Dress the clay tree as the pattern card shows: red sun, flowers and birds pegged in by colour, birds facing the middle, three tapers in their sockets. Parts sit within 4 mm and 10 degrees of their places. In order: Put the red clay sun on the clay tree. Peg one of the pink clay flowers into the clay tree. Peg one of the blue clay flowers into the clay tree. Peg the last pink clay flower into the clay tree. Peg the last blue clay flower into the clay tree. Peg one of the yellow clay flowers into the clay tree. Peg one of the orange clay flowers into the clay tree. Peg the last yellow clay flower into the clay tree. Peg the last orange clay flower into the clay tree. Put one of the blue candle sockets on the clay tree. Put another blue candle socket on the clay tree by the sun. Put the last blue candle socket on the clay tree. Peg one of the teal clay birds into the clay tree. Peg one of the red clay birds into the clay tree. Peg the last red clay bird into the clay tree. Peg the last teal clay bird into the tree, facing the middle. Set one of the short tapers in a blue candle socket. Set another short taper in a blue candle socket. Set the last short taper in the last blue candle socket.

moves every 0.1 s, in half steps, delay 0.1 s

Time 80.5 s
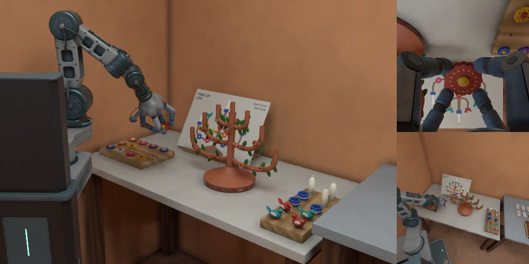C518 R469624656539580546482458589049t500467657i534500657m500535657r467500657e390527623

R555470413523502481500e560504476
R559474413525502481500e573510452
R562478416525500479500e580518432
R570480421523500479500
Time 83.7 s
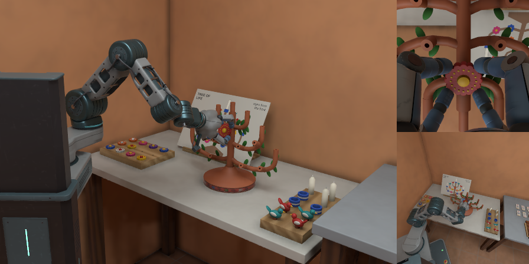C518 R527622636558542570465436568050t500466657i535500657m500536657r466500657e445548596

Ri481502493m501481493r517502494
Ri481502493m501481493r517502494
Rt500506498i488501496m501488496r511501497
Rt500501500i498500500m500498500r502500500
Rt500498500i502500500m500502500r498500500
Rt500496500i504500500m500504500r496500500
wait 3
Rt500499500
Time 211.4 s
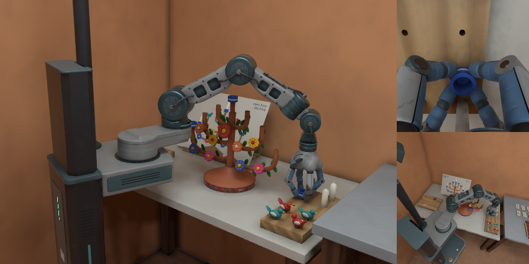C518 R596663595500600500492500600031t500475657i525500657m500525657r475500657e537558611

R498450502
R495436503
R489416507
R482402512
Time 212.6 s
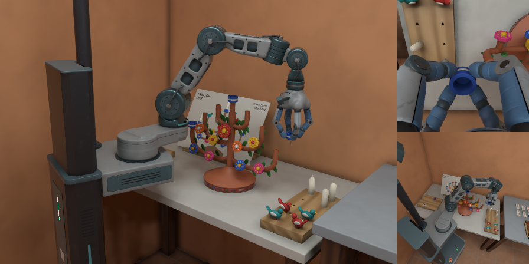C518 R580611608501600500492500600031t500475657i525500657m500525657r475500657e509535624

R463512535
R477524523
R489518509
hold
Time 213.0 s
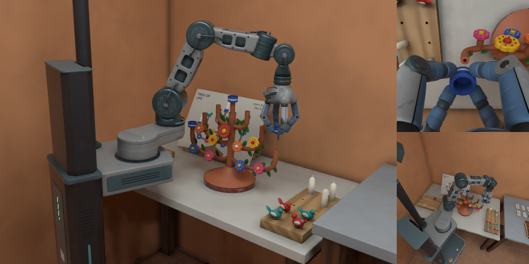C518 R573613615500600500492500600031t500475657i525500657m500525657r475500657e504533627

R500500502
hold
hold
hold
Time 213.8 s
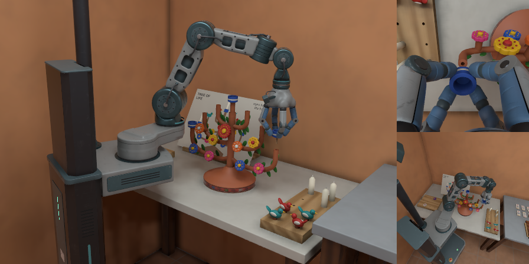C518 R573617615500600500492500600031t500475657i525500657m500525657r475500657e504534627

R500522500
R500520500
R500520500
R500522500
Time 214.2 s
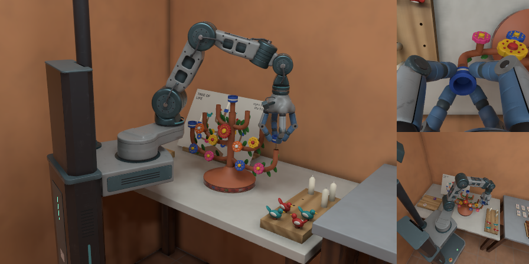C518 R573622615500600500492500600031t500475657i525500657m500525657r475500657e506534627

R500522500
R500520500
R500518500
R500514500
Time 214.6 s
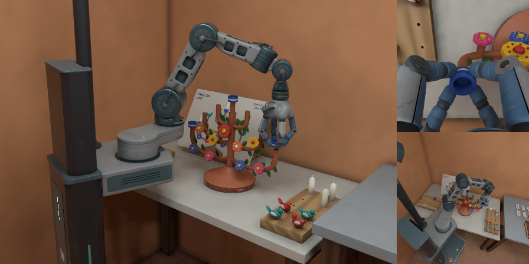C518 R573626615500600500492500600031t500475657i525500657m500525657r475500657e507535627

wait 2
R500502500t500508497i487500494m500486494r513500494
Rt500503499i496500498m500495498r505500498
Rt500499500i501500500m500501500r499500500
Rt500497500i503500500m500503500r497500500
Rt500497500i503500500m500503500r497500500
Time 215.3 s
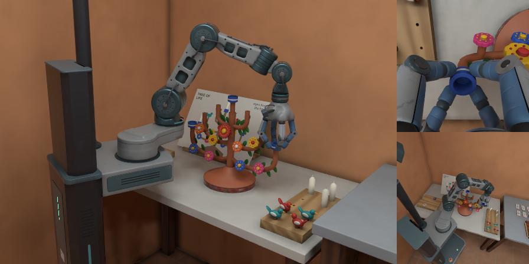C518 R573627615500600500492500600035t500473657i527500657m500527658r473500657e507535627

hold
Ri502500500m500502500
Rt500499500r499500500
R500496500t500496500i504500500m500504500r496500500
R500480500
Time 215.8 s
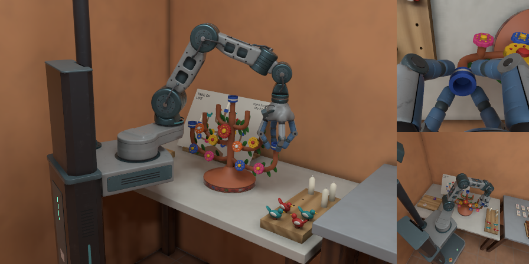C518 R573628615500600500492500600041t500470657i530500657m500530658r470500657e507535627

R500462498
R499454490
R499456478500498500500
R497464451500496500500
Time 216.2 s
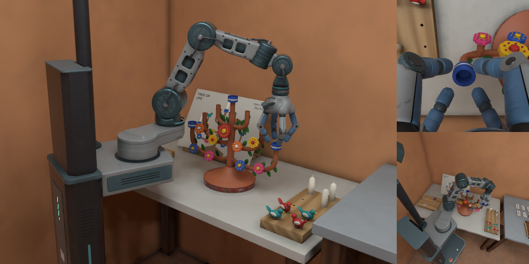C518 R573619613501600500491500600046t500467657i533500657m500533658r467500657e505534626

R492476424502494502500
R491500408502492502500
R489526402500492500500m500499500
R487546407500490500500t500503499i495500499m500494498r505500499
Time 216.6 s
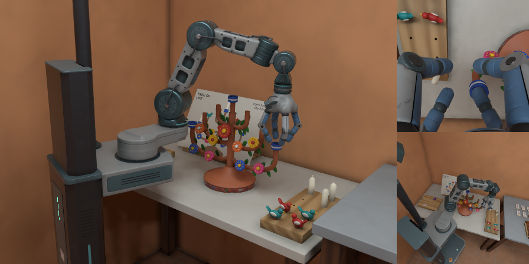C518 R571618594500600500486500599046t500467657i533500657m500533658r467500657e506533619

R486556411500490500500t500499500i500500501m500499500r499500500
R488564415498492500500t500500501i500500501r501500500e526520461
R489568420498492500500t500499501i502500501r499500501
R488572426498490500500
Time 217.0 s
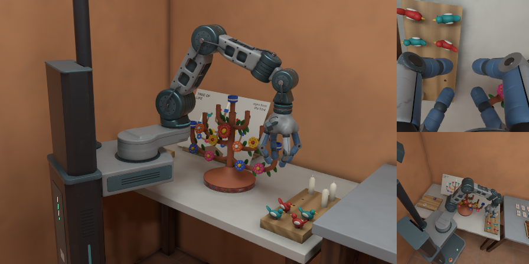C518 R568632576500600501479499598045t500468658i532500658m500531657r468500657e512537609

R490574426498492500500
R491576432498494498500
R492572442498494498500
R493560461
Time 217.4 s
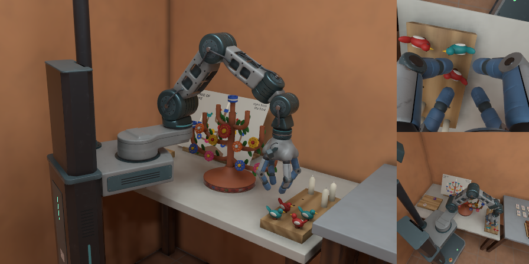C518 R566648561500600500473500596045t500468658i532500658m500532657r468500658e518543598

R497546479
R499524494
R500508500500500500500
hold
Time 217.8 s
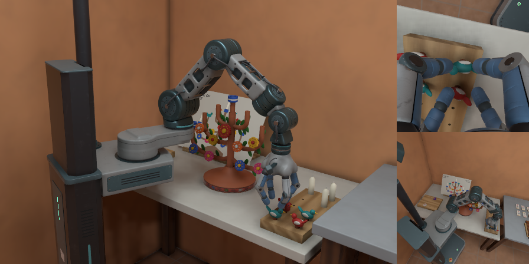C518 R565654559500600500473500596045t500468658i532500658m500532657r468500658e521545594

hold
R500522500
R500542500500502500500
R500544500
R500534500498502500500
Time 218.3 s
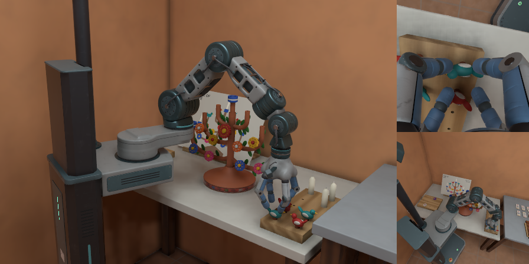C518 R565659559500600500473499596045t500468658i532500658m500532657r468500658e522547593

R498526500
R500520502
R500514500
R500508500
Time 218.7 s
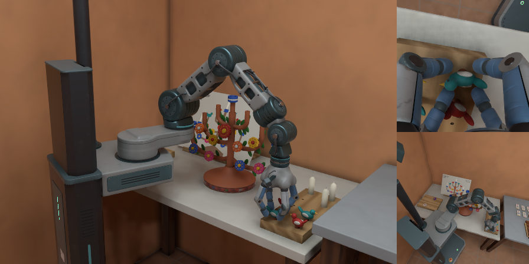C518 R565665559500600500474500597045t500468658i532500658m500532657r468500658e524550591

R500504500
hold
hold
Rt500506500i494500500m500495500r506500500
hold
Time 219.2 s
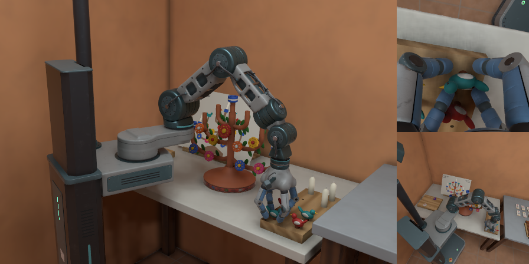C518 R565666559500600500474500597045t500468658i532500658m500532657r468500658e525551591

Rt500506500i494500500m500495500r506500500
Rt500506500i494500500m500495500r506500500
Rt500506500i494500500m500495500r506500500
Rt500506500i494500500m500495500r506500500
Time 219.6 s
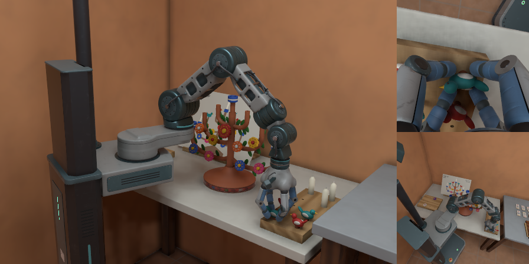C518 R565666559500600500474500597031t500476658i525500658m500526658r475500658e525551591

Rt500506500i494500500m500495500r506500500
Rt500501499i496500499m500495500r501500499
Rt500504498i494500497m500495498r506500497
Rt500508495i487500493m500489494r513500493
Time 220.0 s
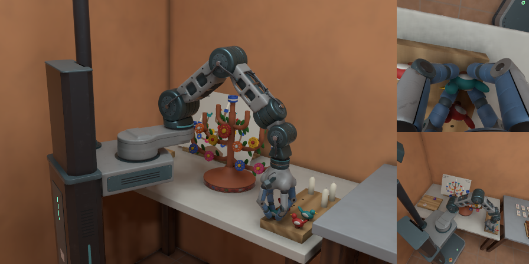C518 R565666559500600500474500597024t500479658i521500659m500522658r478500658e525551591

Rt500513493i482500490m500483490r520500490
Rt500513494i481500490m500482490r520500490
R500492500
R500476500t500511495
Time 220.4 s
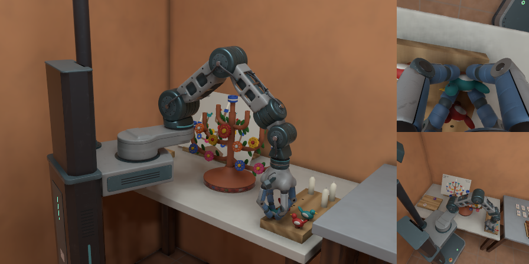C518 R565666559500600500474500597021t500481657i520500657m500521657r479500657e525551591

R498464500
R498460500
R495456509
R491446523
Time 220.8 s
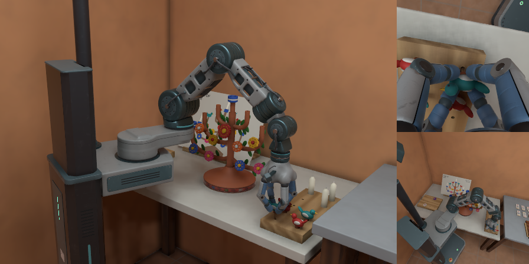C518 R565658559500600499474500597021t500481657i519500657m500521657r479500657e521546594

R480438542
R470432558502502500500
R464428572502504500500
R459426575500504500500
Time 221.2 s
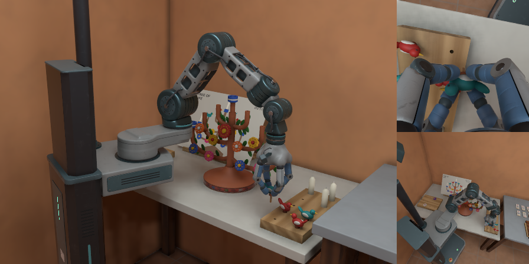C518 R561647567500600500475500597021t500481657i519500657m500521657r479500657e514539602

R459428575500504502500
R462426573502504502500
R462426573502504502500
R462426573502504502500
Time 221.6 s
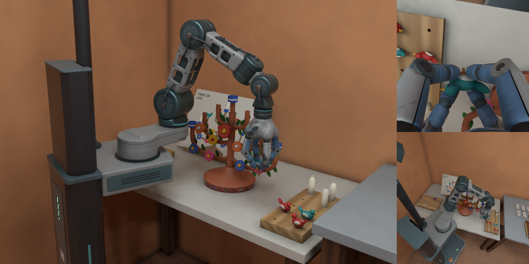C518 R552629585501600500478500598021t500481657i519500657m500521657r479500657e495530620

R462426573502504502500
R462426573500504502500
R459426575500504502500
R461426575502504502500
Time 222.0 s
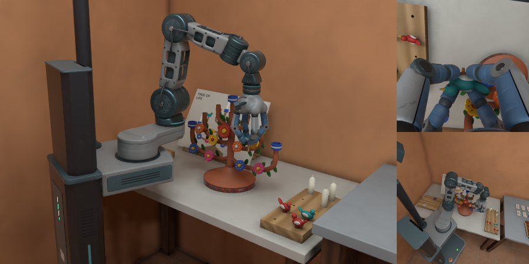C518 R545615599501600499481501598021t500481657i519500657m500521657r479500657e482527629

R461428575502504502500
R461430577502504502500
R458432581502504500500
R458436581502504500500
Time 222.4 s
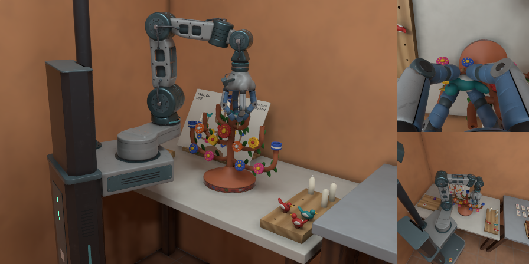C518 R536599615500600499484501599021t500481657i519500657m500521657r479500657e467527637

R456440583502504502500i483500491m499482491
R456446587502504502500m499482491e454500510
R455456591500504502500m499482491e459498506
R453466594500504502500m499482491e462500501
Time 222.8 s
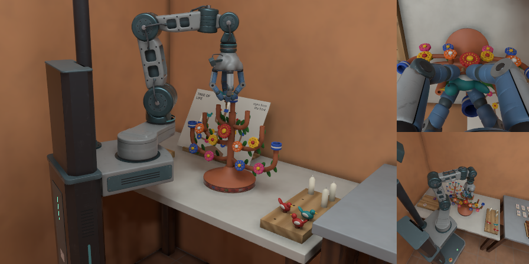C518 R525585636501600500488500599021t500481657i520500657m500521657r479500657e452528640

R453484594500504502500m499482491e464500497
R452502598500504502500m499482491e468498496
R455522595500504500500m498482491
R460544585m498482491
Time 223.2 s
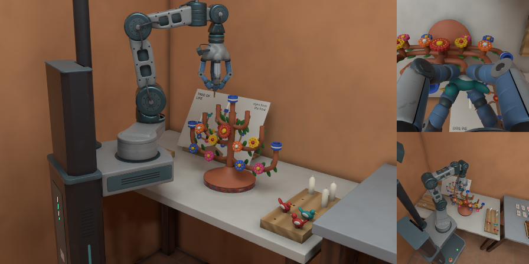C518 R515583656500600500491500600021t500481657i520500657m500521657r479500657e445528639

R469552566m498482491
R480546542m498482491
R491532519m498482491
R497516506m498482491
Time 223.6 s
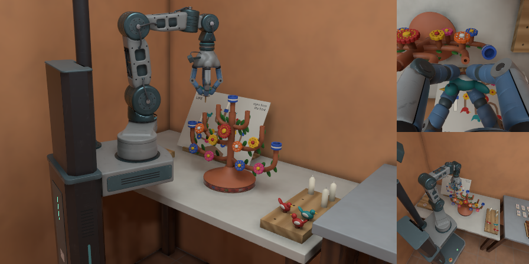C518 R509592668500600499491501600021t500481657i520500657m500521657r479500657e444527639

Rm498482491
Rm498482491
Rm498482491
Rm498482491
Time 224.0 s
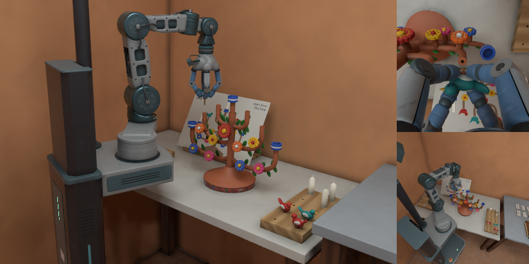C518 R509594669500600500491500600021t500481657i520500657m500521657r479500657e443527639

R502502500m498482491
R502514498m498482490
R502526498m498482490
R500530498m498482490
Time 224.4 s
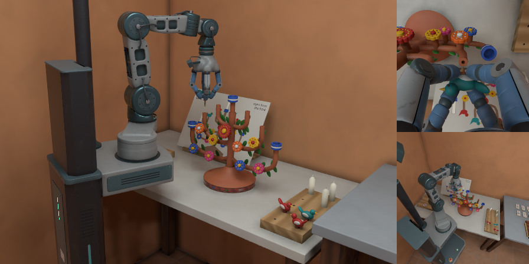C518 R509596669500600500491500600021t500481657i520500657m500521657r479500657e444527639

R500526500502500500500m498482491
R500522500m498482491
R500518498m498482491r520500490
R500520500m498482491
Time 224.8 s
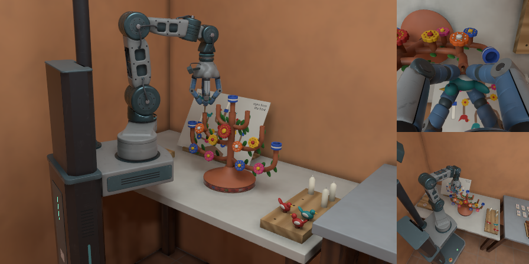C518 R509602669500600500492500600021t500481657i519500657m500521657r479500657e444527639

R500522500m498482491
R500522500m498482490r519500490
R500522500m498482490
R500518500m497482490
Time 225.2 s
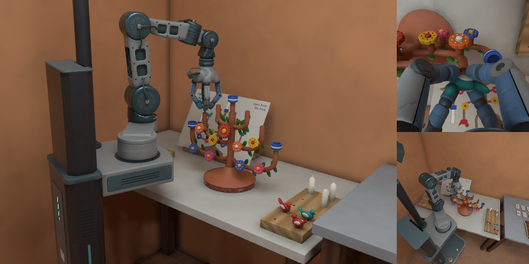C518 R509607669500600500491500600021t500481657i520500657m500521657r479500657e445527640

R500512500m497482491
R500506500m497482491
Rm497482491
Rm497482491
Rm497482491
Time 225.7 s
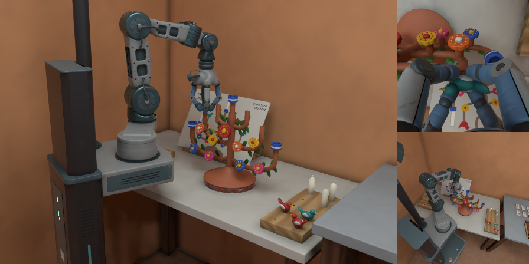C518 R509608669500600501491499600021t500481657i520500657m500521657r479500657e445527640

Rt500508497i487500494m498486494r515500493
Rt500503499i496500498m499495498r505500498
Rt500499500i501500500m500501500r499500500
Rt500497500i503500500m500503500r497500500
Rt500495500i504500500m500504500r496500500
hold
Ri503500500
Rt500498500i502500500
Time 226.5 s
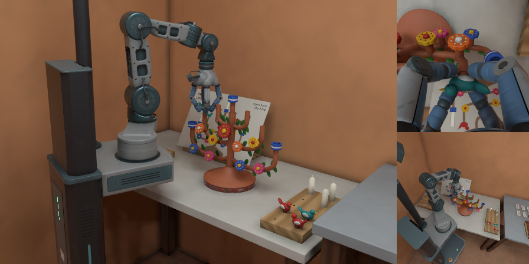C518 R509609669500600500491500600031t500476657i524500657m500525657r475500657e445527640

R500496498t500496500i504500500m500503500r496500500
R500478498i504500500
R500458500t500494500i506500500m500506500r494500500
R500448500
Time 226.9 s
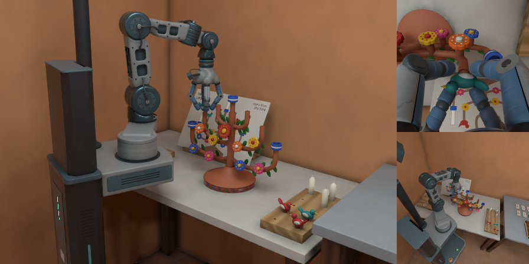C518 R509605669500600501492499600037t500472657i528500657m500528657r472500657e445527639

R503446496
R511444481
R521442465
R532438444500504500500
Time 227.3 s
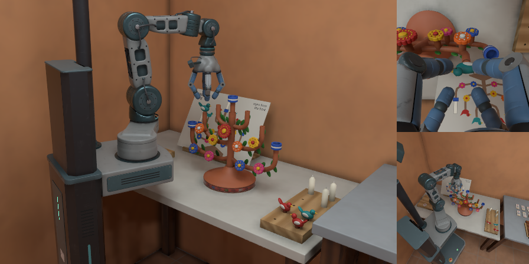C518 R511593666500600501491499600045t500468657i532500657m500532657r468500657e444528638

R540440429
R544452415498504502500
R545468407500506502500
R548486404500506502500
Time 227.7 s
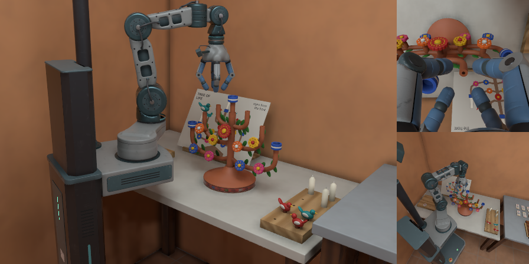C518 R520582647500600500495500600045t500468657i532500657m500532657r468500657e449528639

R548502402500506500500
R548520402500506500500
R545532405500506500500
R545542409500506500500
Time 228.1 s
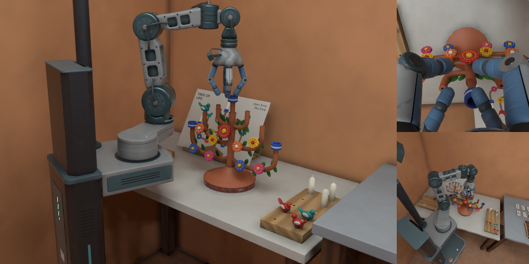C518 R530585627500600500499500600045t500468657i532500657m500532657r468500657e460528639

R547550412500506500500
R546558418498506498500
R545562423498506498500
R544566427498506500500
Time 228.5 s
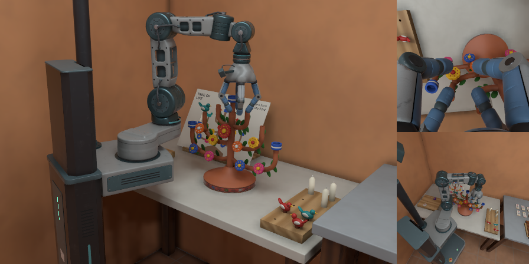C518 R539596611500600501503499600045t500468657i532500657m500532657r468500657e470527636

R546570428498506500500
R548574432498504498500
R547576436498504498500
R549578438498506498500
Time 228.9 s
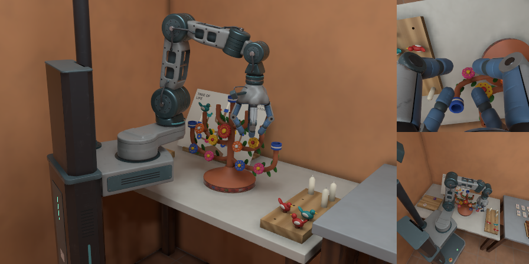C518 R548611595499600501507499600045t500468657i532500657m500532657r468500657e485528628

R551578440498506498500
R552578443498506498500
R556578447
R557582451498504500500
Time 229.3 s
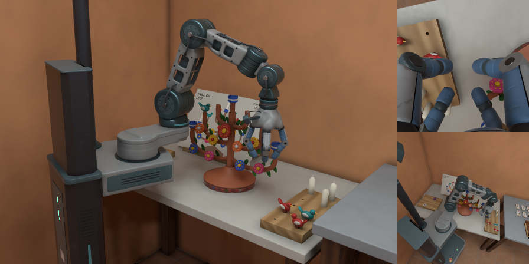C518 R561630581499600501511499599045t500468657i532500657m500532657r468500657e505533613

R559582456498506498500
R560582462498504498500
R555578469
R541568481
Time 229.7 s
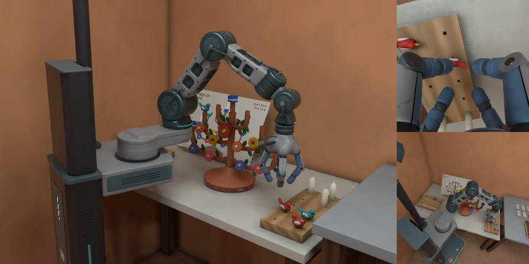C518 R571645573499600501514499599045t500468657i532500657m500532657r468500657e517540604

R523552491
R510528497
hold
hold
